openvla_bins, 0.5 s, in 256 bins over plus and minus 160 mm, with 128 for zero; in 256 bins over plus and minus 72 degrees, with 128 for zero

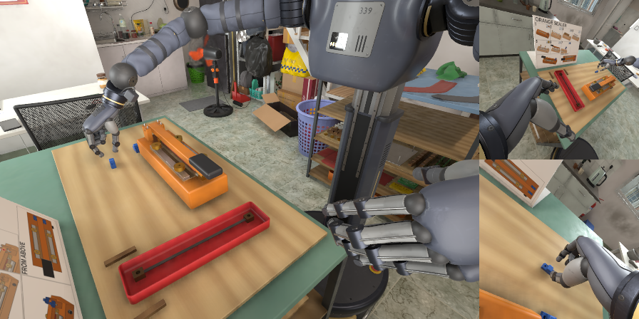R -392 -26 761, 3 84 54, -78 36 -51, 12, tips 15 27 125, 15 66 126, 6 43 75, -10 40 66, -21 39 60. L 153 38 278, -17 5 98, 92 -36 18, 96, tips 15 12 123, 21 -106 124, 4 -106 125, -13 -107 122, -28 -104 102. Base. Camera 441, -3 -84 -54

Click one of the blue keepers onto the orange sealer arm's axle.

130 128 128 128 140 136 34 128 128 128 128 128 128 128 128 128 128 128 128 128 128 128 128 128 128 128 128 128 255 128 128 128 128 128 128 128 128 128 128 128 128 128 128 128 128 128 128
